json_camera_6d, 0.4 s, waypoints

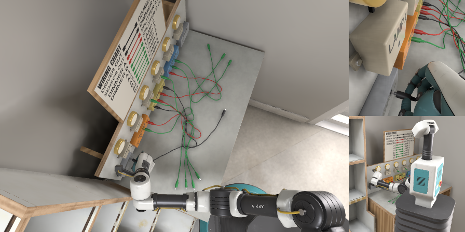R -172 207 1140, -42 20 89, 45 -80 39, 0, tips 17 36 106, 18 57 108, 6 45 63, -10 43 56, -22 42 51. Base. Camera 1985, -6 -28 -96
{"arm": {"position": [-0.172, 0.207, 1.140], "rotation": [-0.789, -0.561, -0.251, 0.448, -0.804, 0.392], "gripper": 0.000, "thumb": [0.017, 0.036, 0.106], "index": [0.018, 0.057, 0.108], "middle": [0.006, 0.045, 0.063], "ring": [-0.010, 0.043, 0.056], "little": [-0.022, 0.042, 0.051]}, "base": [0.000, 0.000, 0.000]}

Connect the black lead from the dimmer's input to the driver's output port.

{"arm": {"position": [-0.183, 0.203, 1.139], "rotation": [-0.788, -0.559, -0.258, 0.443, -0.806, 0.394], "gripper": 0.000, "thumb": [0.021, 0.057, 0.093], "index": [0.023, 0.037, 0.093], "middle": [0.006, 0.045, 0.063], "ring": [-0.011, 0.042, 0.056], "little": [-0.021, 0.042, 0.051]}, "base": [0.000, 0.000, 0.001]}
